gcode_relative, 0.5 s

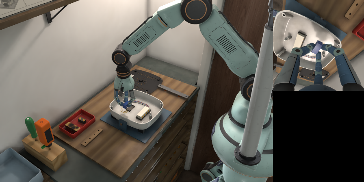R 472 188 124, -3 0 -100, 100 -3 -3, 20, tips 0 -20 151, 14 10 149, -15 9 150. Base. Camera -89 901 892, 45 -65 -61, -82 -57 0

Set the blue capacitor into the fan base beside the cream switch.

G91 G1 X4.5 Y-39.3 Z-29.3 A-6.2 B-12.0 C0.7 S5.7
